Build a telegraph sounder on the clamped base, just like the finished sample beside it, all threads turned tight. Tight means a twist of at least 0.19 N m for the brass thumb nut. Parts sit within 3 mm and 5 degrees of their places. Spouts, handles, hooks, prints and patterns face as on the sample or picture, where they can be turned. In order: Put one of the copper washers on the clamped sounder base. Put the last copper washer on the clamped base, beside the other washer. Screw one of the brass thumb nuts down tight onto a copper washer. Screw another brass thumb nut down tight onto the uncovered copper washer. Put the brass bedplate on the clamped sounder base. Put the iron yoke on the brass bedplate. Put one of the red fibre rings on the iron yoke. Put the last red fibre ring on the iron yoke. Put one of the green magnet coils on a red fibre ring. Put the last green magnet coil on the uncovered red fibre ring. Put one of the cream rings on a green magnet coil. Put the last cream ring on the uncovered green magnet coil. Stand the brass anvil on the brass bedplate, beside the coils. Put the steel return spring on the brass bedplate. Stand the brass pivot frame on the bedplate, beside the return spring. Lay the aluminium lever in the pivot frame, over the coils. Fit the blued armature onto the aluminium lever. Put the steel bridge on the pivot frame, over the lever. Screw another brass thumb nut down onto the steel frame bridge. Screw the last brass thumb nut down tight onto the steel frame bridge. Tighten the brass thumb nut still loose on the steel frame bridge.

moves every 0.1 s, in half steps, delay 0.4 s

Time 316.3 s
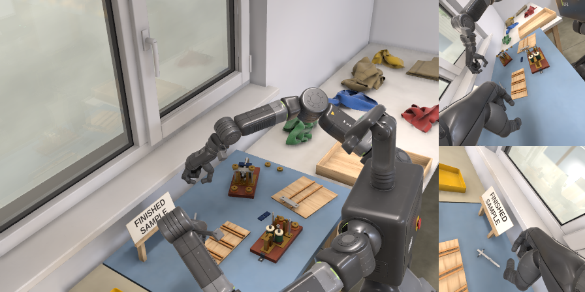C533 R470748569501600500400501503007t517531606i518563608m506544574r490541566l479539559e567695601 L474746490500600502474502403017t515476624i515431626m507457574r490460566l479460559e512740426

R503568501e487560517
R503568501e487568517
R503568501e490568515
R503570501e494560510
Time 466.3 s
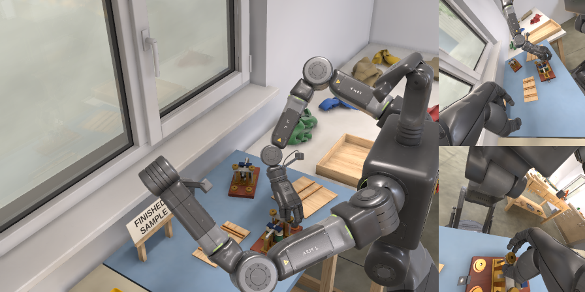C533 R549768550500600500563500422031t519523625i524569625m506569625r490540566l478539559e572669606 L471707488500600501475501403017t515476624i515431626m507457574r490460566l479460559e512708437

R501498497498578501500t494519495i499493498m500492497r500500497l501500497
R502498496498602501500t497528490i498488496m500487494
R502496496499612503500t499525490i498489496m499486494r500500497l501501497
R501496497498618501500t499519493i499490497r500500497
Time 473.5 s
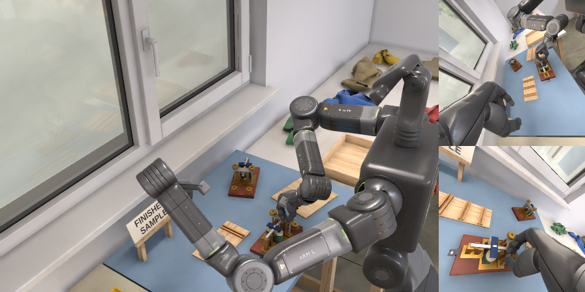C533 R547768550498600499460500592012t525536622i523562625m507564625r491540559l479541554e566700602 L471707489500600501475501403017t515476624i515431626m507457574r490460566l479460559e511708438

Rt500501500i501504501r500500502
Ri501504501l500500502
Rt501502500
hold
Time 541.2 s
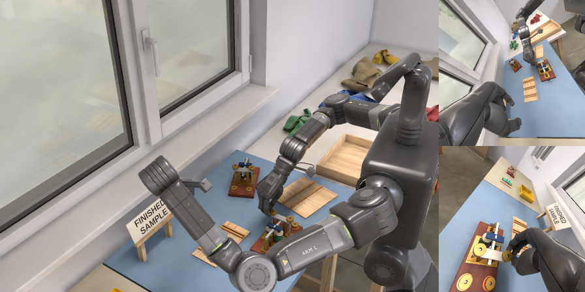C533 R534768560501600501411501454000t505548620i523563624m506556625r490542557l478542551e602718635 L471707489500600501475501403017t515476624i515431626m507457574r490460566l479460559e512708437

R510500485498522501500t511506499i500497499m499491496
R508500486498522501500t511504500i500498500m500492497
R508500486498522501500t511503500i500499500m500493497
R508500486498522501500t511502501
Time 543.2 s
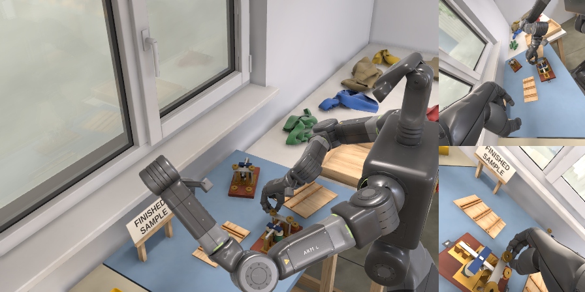C533 R535768560501600501413501549004t505541623i524564625m506555627r490541563l479540557e590731619 L471707489500600501475501403017t515476624i515431626m507457574r490460566l479460559e512708437

Rt508489501i500503500m500509499r500500502l500500501
R499498487497496502500t507485501i500504500m500510498l500500501
Rt508486500m500513499
Rt510490500i500502500m500510499
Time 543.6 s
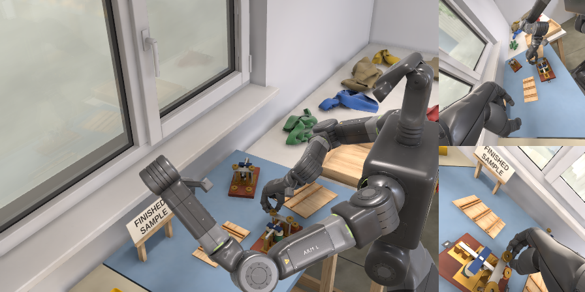C533 R535768560501600501413500549005t505540623i524565625m507555627r490540564l479540558e590731619 L471707489500600501475501403017t515476624i515431626m507457574r490460566l479460559e512708437

R501496497498496504500t512493500m500505500
R502496496498484504500t513495501m500500501
R501496495498472504500t514496501
R500496493498468501500t514498501
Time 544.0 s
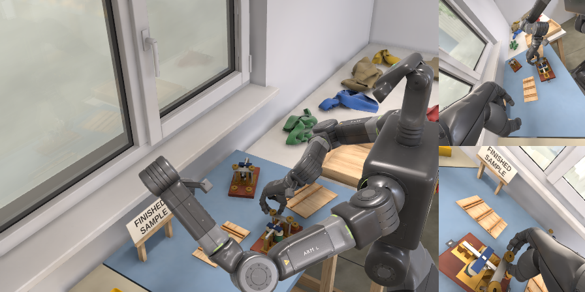C533 R535768559501600500412501547028t507526623i524569625m506568625r490540566l479540559e590731619 L471707488500600501475501403017t515476624i515431626m507457574r490460566l479460559e512708437

R500496493497464502500t513499501e516476528
R500496493497442502500t512501501
R501496495497424502500t506501501i500498500m500497500
R502496496497434502500t500505500i500496500m500494500
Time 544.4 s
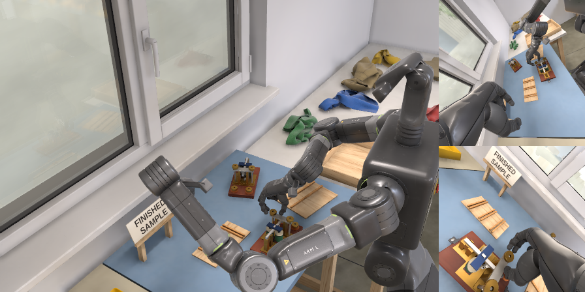C533 R535768560501600501405501532035t513520624i524570625m506570626r490540566l479540559e592729623 L471707489500600501475501403017t515476624i515431626m507457574r490460566l479460559e512708437

R504496500498458504500t496501500i500496500m500494500
R504498502499480503500i500495500m500494500
Ri500495500m500494500
R503498501500502500500i500495500m500499499
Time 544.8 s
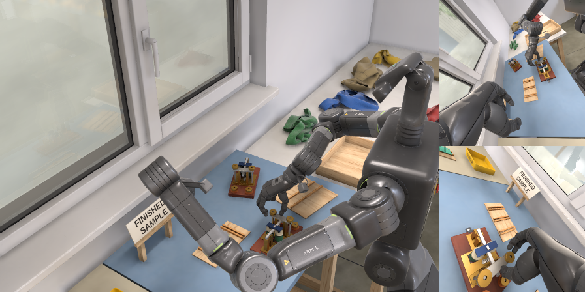C533 R535768559501600500400501492033t520521625i524569625m506568626r490540566l479540559e599723631 L471707488500600501475501403017t515476624i515431626m507457574r490460566l479460559e512708437

R503498501500504500500i500495500
R504498500500504500500t500505499i500499499m500496498
R504498500500506500500t500515497i499495498m499491497r500500498l500500499
R504498500500514500500t502525493i498490496m499486495r500500497l500500497
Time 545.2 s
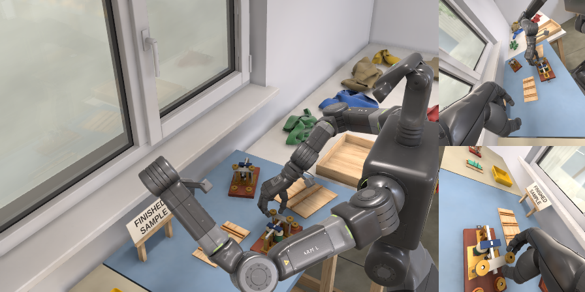C533 R535768559500600500402500480026t516521625i524562625m507563626r490540566l479540559e600722632 L471707488500600501475501403017t515476624i515431626m507457574r490460566l479460559e512708437

R505498501500520500500t503528490i497486495m499483493r500500497l501500497
R503498501498522501500i498486495r500500497
R503498501500524500500t504526490i498485495m499482492r500500497l501501498e487506489
R504498502500524500500l501501498
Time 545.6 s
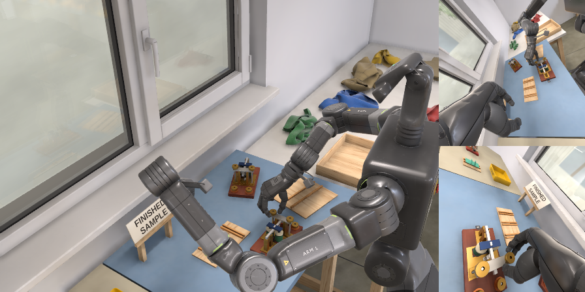C533 R535768559500600500401500483018t515528624i524561625m506562625r490540565l478540558e599723631 L471707488500600501475501403017t515476624i515431626m507457574r490460566l479460559e512708437

R504498502500524500500r500500497l500500498
R505498501500526500500t507527490l500500498
R504498500500526500500t508527490r500501497l500500498
R504498500500524500500
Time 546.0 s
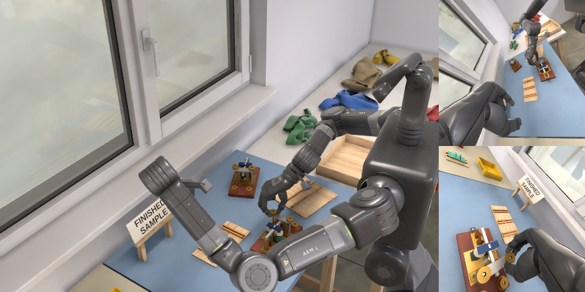C533 R535768558500600500400500499016t513529623i524559625m506561626r490540561l479540555e597724629 L471707488500600501475501403017t515476624i515431626m507457574r490460566l479460559e512707437

R505498501500524500500t511527489l500501498
R505498501500524500500
R504498500500526500500t513527490i496486494m500482491r500501499l500501499
R504496500500526500500
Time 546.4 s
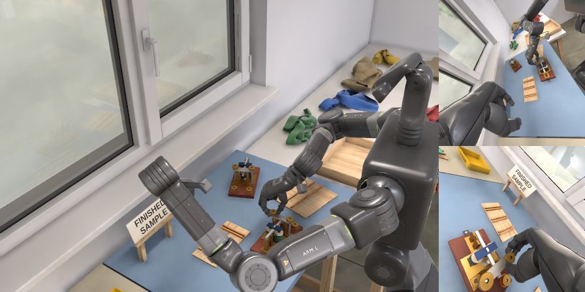C533 R535768558500600500401500516015t510530623i525559625m506561626r490541558l479540552e595727626 L471707488500600501475501403017t515476624i515431626m507457574r490460566l479460559e512708437

R504496500500526500500t516527490r500501499
R506496499498526501500e483506480
R506496499498524501500t519528489m496481491r499501499
hold
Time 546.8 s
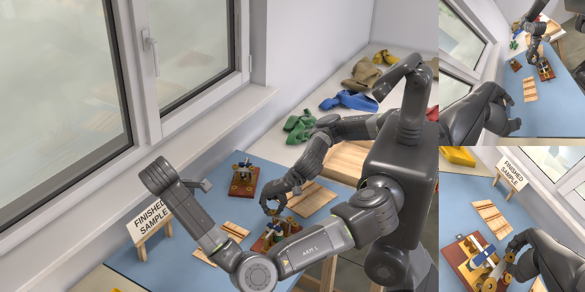C533 R535768559500600500406500534015t508530623i524559625m508561626r490542556l478542551e592730622 L471707489500600501475501403017t515476624i515431626m507457574r490460566l479460559e512708437

Rt519527489i497483493m498486493
R502496492498502501500i497482492m501489494
Rt519530488i495476491m501490496
Rt512523492i496484495m500492497
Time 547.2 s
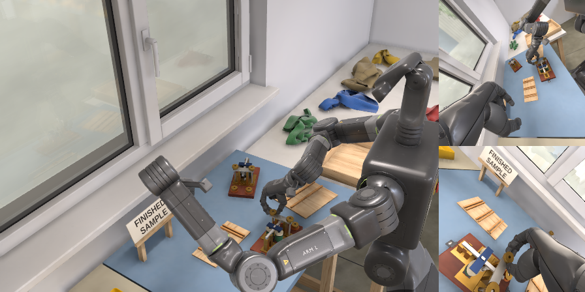C533 R535768560500600500412500548013t508531623i524561625m506557625r490543556l478542551e590731619 L471707489500600501475501403017t515476624i515431626m507457574r490460566l479460559e512707437

Rt505508498i500493498m499497499
R499496487498498501500t498499500i505500500m500502500
Rt499498500i501501499m500503500
R500498488497496499500t500497499i501501499m500502499
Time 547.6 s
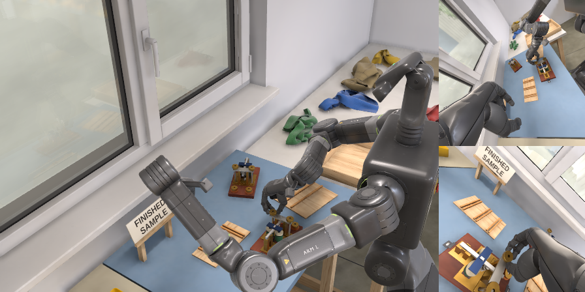C533 R536768560500600501413500549010t511532623i519562626m505551623r490543556l478542551e590731619 L471707489500600501475501403017t515476624i515431626m507457574r490460566l479460559e512707437

R499498491t501497499i501501499m499502499
R500498493498494501500t502494500i501504499m500507500r500499501l500499501
R500496493498482501500t505491502i501506500m501514501r500499502
R499496494498470501500t507492502i500504500m501515501r500498506l501498505
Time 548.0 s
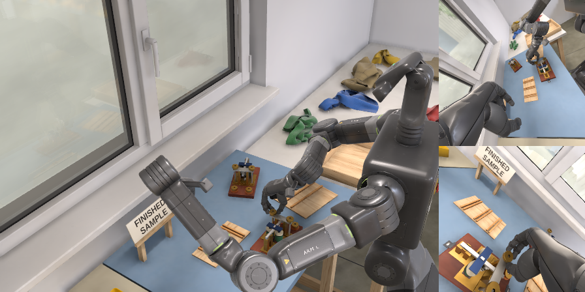C533 R535768560500600501412500548015t509530623i524565626m505556624r490543556l478542551e590731619 L471707489500600501475501403017t515476624i515431626m507457574r490460566l479460559e512707437

R501498497500468500500t510494502m502510501r500499504l501499504
R503498498500466500500t511497502i499500500m501502501
R502498499498444501500t510499501m501498501r500501504l501499503e530470543
R502498499498424501500t506504500i499498500m500498500r500500505l501499504
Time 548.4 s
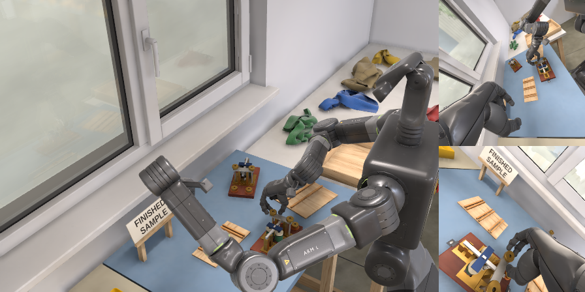C533 R535768559500600500408500540030t508523623i525570625m505567624r490541557l478541552e591730621 L471707488500600501475501403017t515476624i515431626m507457574r490460566l479460559e512707437

R503498501498434501500t501508500i500495500m500495500
R502498503498458501500t497506500m500495500l500500502
R502498503498480501500t497505500i500496500m500495500
Rt499505500i500495500m500495500
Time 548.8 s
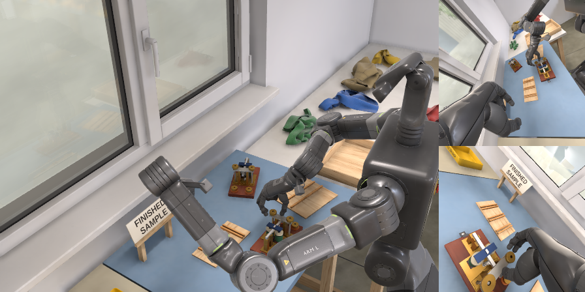C533 R535768558500600500400501507037t517518625i524570625m506571625r490541563l479539557e597724629 L471707488500600501475501403017t515476624i515431626m507457574r490460566l479460559e512708437

R503498501500502500500t500506500m500495500
R503498501t500506500i500495500m500495500
R503498501500504500500t500506498i499498499m500497499
R503498501500506500500t501518494i498492497m500492496r500500498l500501498
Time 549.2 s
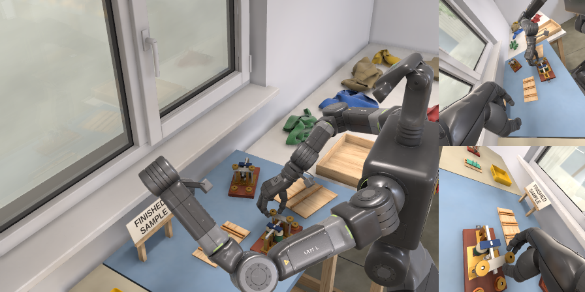C533 R535768559500600499402500479024t515526625i524565625m506566625r490541566l479539560e600721632 L471707488500600501475501403017t515476624i515431626m507457574r490460566l479460559e512708437

R503498501500514500500t503528489i498487495m499487494r500500497l501500497
R503498501501520502500t503530487i498485494m499486493r500500497l501501497
R503498501501524502500t503530487i497485494m499485493r500500497l501501497
R501496502500524500500t504530488r500500497
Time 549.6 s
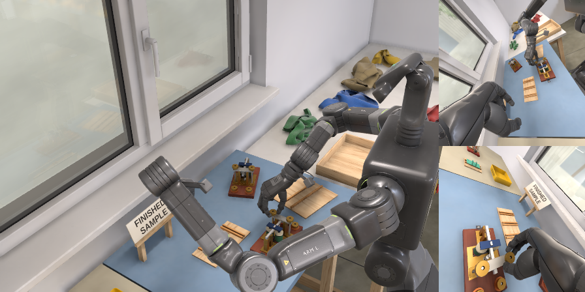C533 R535768559500600499402500482019t515529625i524562625m506563626r490541566l479539560e600722632 L471707488500600501475501403017t515476624i515431626m507457574r490460566l479460559e512708437

R501496502500524500500i497485495r500500497l500500498
R501498502500524500500t507530488r500501497l500500498e486504488
R502498503500524500500
R502496503500524500500t509530488r500501497l500501498
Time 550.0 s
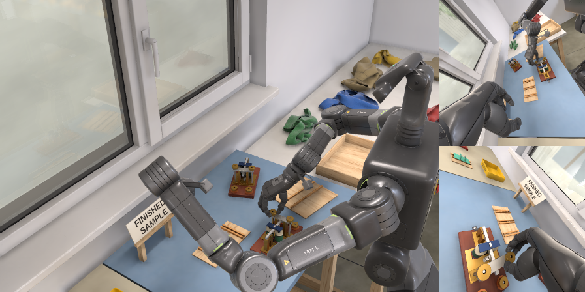C533 R535768558500600500400500496016t513531624i524561625m506563625r490541562l479540556e598725630 L471707488500600501475501403017t515476624i515431626m507457574r490460566l479460559e512708437

R502496503500524500500
R501496502500524500500t511530488r500501498l500501498
R504496502500524500500
R504496502500526500500t514531488r500501499l500501499
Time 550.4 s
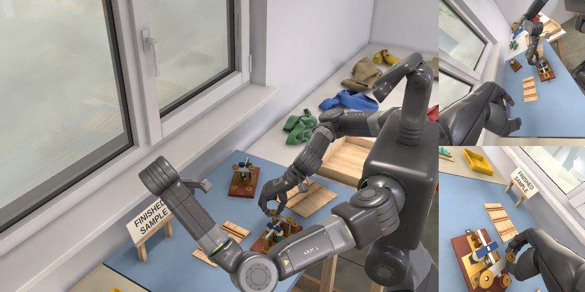C533 R535768558500600499401500512015t510531624i524560625m506562625r490542559l479540553e595726627 L471707488500600501475501403017t515476624i515431626m507457574r490460566l479460559e512707437

R503496501500526500500t516530487i497486494
R503496501500524500500
R503496501500524500500t518531487m500484493
R503496501500524500500
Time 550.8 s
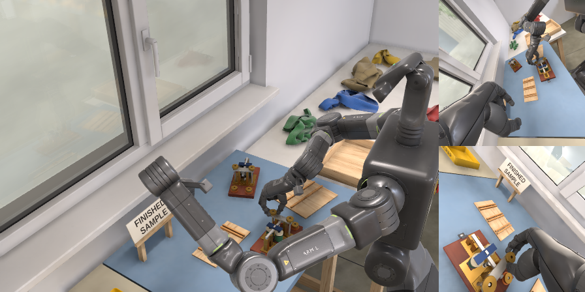C533 R535768558500600499405500531015t507531623i524560625m506562625r490543556l478542551e593729623 L471707488500600501475501403017t515476624i515431626m507457574r490460566l479460559e512707437

R503496498498516501500t520530487i496484494
hold
Rt522531487
hold
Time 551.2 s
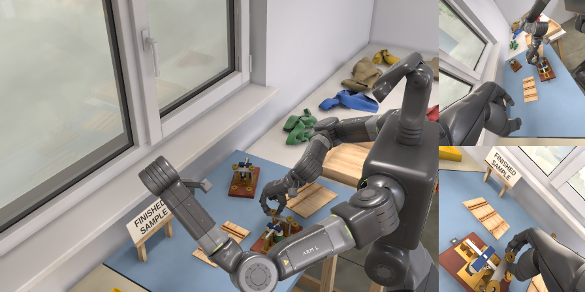C533 R535768559500600500410500544014t507532623i525560625m507561625r490543556l478542551e590731619 L471707489500600501475501403017t515476624i515431626m507457574r490460566l479460559e512707437

Rt514524492i496487495m498488495
Rt507508499i498496499m499496499
R502496496500500500500t500499500i500501500m501500500
R503498498500498500500t501498500m501501500
Rt501498500i500502500m500501499
R503498501500498500500t501498500i500502500m500501499
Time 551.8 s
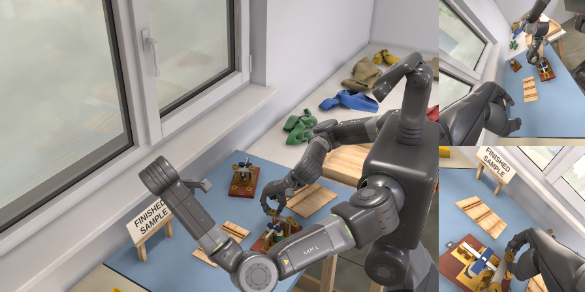C533 R535768559500600500412500548014t506532623i525560625m507562625r490543556l478542551e590731619 L471707489500600501475501403017t515476624i515431626m507457574r490460566l479460559e512707437

R503498501500496500500t503494500i500506499m500505499r500499501l500499501
R503498501500484500500t507492501i499508500m500508500r500497503e505488516
R503498501500472500500t510493501i499506500m499505500r500498506l501498505
R503498501500468500500t512495501m499501500l501499503
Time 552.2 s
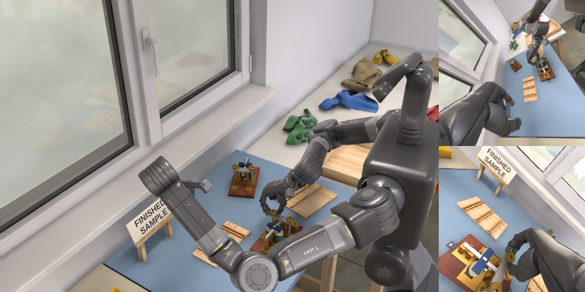C533 R535768559500600500412500547019t505530623i525563625m507564625r490543556l478542551e590731619 L471707488500600501475501403017t515476624i515431626m507457574r490460566l479460559e512707437

R503498498498464501500t511498501i499500500m499499500r500500503l501499506
R502498499497444499500t510500500r500500502
R502498499499424498500t506503500i499498500m500498500r500500504l500499504e539460549
R502498499498434501500t500505500i500496500m500496500
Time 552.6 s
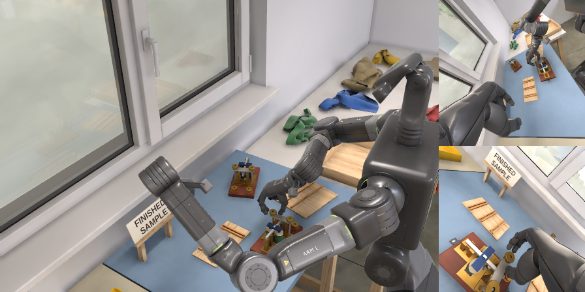C533 R535768559500600500406500535034t510522624i525570625m507571625r490540561l478540554e592729623 L471707488500600501475501403017t515476624i515431626m507457574r490460566l479460559e512708437

R503498501499458503500t497499500i500496500m500496500
R504498502498482501500t497498500i500496500m500496500
Ri500496500m500496500
R501498502500502500500i500496500m500496500
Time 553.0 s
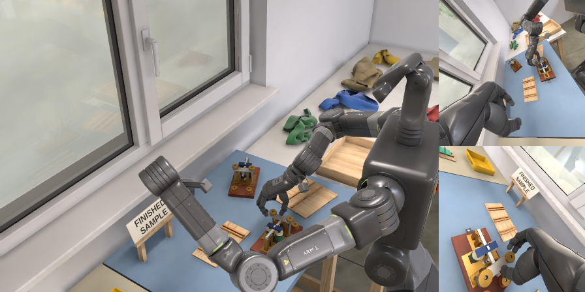C533 R535768558500600500401500488030t518523624i524568625m506568625r490540565l478539560e599722631 L471707488500600501475501403017t515476624i515431626m507457574r490460566l479460559e512708437

R503498501500504500500i500496500m500495500
R503498501500504500500i500495500m500501500
R503498501500506500500t500503500i500499500m500499500
R503500501500514500500t501513498i499495498m500494498r500500498l501501498
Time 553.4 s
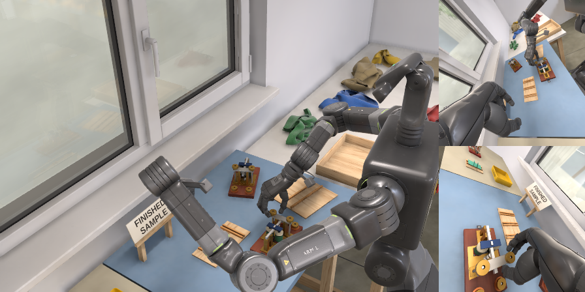C533 R535768558500600499402500479028t515521624i524564625m506564625r490540566l478539560e600721632 L471707488500600501475501403017t515476624i515431626m507457574r490460566l479460559e512708437

R505500501500520500500t502523494i498490496m499489495r500500497l501500497
R505498501500522500500t502528490i498486494m499486493r500500497l501500497
R504498502500524500500t503525491r500500497l501500497
R503498501500524500500t505526491i497485495m499484493r500500497
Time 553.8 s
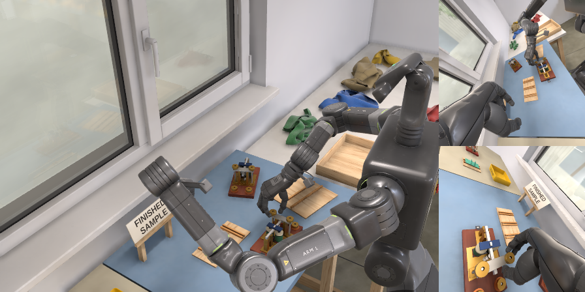C533 R535768559500600500401500484024t515523624i524561626m506563625r490540566l478539560e599722632 L471707488500600501475501403017t515476624i515431626m507457574r490460566l479460559e512708437

R504498502500524500500r500500497l500500498
R504498502500524500500t508526490r500500497l500500498e485504486
R504498502500526500500l500500498
R504498502500526500500t510526490m500483492r500501498l500501498
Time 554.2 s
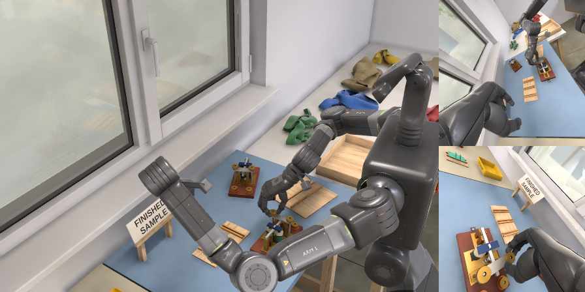C533 R535768558500600499400500500016t512529623i525559624m506562625r490540562l479539556e597725629 L471707488500600501475501403017t515476624i515431626m507457574r490460566l479460559e512708437

R504498502500524500500
R504498502500524500500t513526491i496486494r499501498l500501499
R504498502500526500500
R504498502502526499500t516526490r500501499l500501499
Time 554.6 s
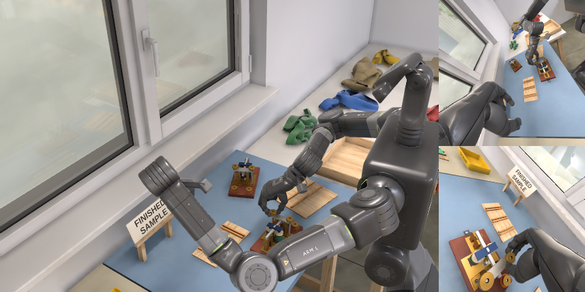C533 R535768558500600499401500517015t509530623i525558625m505561625r491540559l479539553e595727626 L471707488500600501475501403017t515476624i515431626m507457574r490460566l479460559e512707437

R505498501500526500500t517526490i496484493m500484493r500502499
R504498500500526500500
R505498497500524500500t519527490m500486494
hold
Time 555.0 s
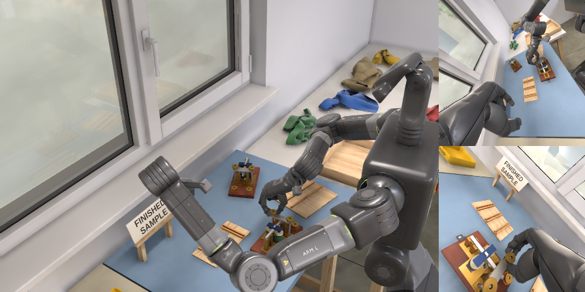C533 R535768559500600499406500533015t507530623i524559625m505560625r490541557l478541552e592729622 L471707488500600501475501403017t515476624i515431626m507457574r490460566l479460559e512707437

Rt521527489i497483493m499486493
hold
R505496497t523527489
Rt513520494i497486494m500490495
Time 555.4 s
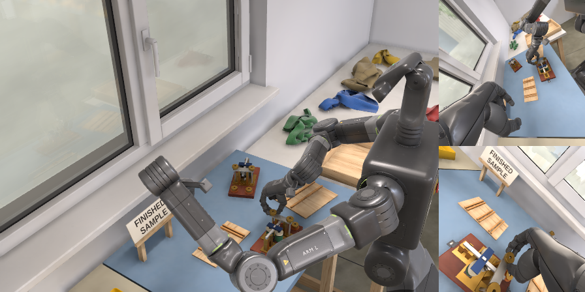C533 R535768559500600500412500547015t506530622i523560625m506560625r490543556l478541551e590731619 L471707489500600501475501403017t515476624i515431626m507457574r490460566l479460559e512707437

Rt506507499i499494498m501497499
Rt498499500i500499500m501503501
R503498493498498501500t498498500i500500499m500504501
Rt499497500i500500499m500503501
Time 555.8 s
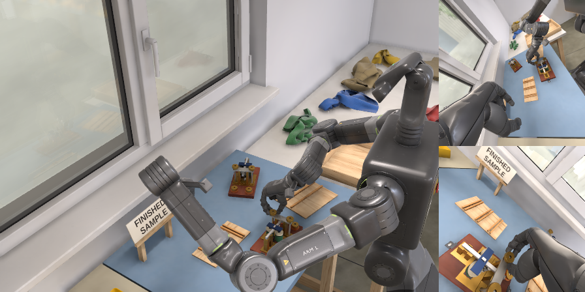C533 R535768560500600500412500548013t508531623i524561626m505557624r490543556l478541551e590731619 L471707489500600501475501403017t515476624i515431626m507457574r490460566l479460559e512707437

R502498496t500497500i500501500m500503500
R501498497500494500500t501494500i500505500m500507500r500499501l500499501
R501498497500482500500t505494501i499507500m501509500r500499502l501498503e504486514
R502498499500470500500t509495502m501507500r500498506l501498505
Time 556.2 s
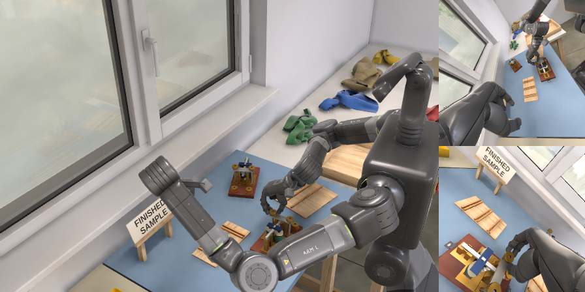C533 R535768559500600500412500548018t506529623i524563626m505561625r490543556l478541551e590731619 L471707488500600501475501403017t515476624i515431626m507457574r490460566l479460559e512707437

R503496501498468501500t511497502i500502500m501503500r500499504
R504496500498466501500t511498501m500499500
R502498499500444500500t510499501m500499500r500500502l500500502
R502498499500424500500t506504501i500497500m500498501r500499505l500500504e539460549
